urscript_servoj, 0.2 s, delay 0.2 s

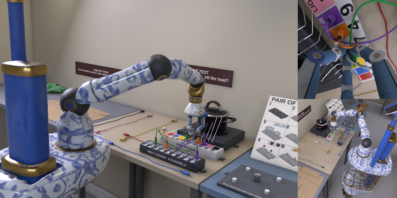R joints 69 61 62 81 -56 71 -113, 513 -305 80, 0 0 -100, -39 92 0, 5, tips 0 -11 147, 11 5 148, -8 4 148. Torso joints 562. Base. Camera -822 -814 590, 85 48 -24, 50 -87 4
servoj([1.1965, 1.0733, 1.0870, 1.4147, -0.9702, 1.2338, -1.9784])
rq_move(245)
set_thumb([0.000, -0.011, 0.147])
set_index([0.011, 0.005, 0.148])
set_middle([-0.008, 0.004, 0.148])
set_torso([0.562])
set_base([0.000, 0.000, 0.0000])

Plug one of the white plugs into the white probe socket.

servoj([1.1980, 1.0593, 1.0929, 1.4087, -0.9579, 1.2476, -1.9806])
rq_move(228)
set_thumb([0.000, -0.015, 0.147])
set_index([0.013, 0.008, 0.146])
set_middle([-0.014, 0.008, 0.146])
set_base([0.000, 0.000, -0.0002])
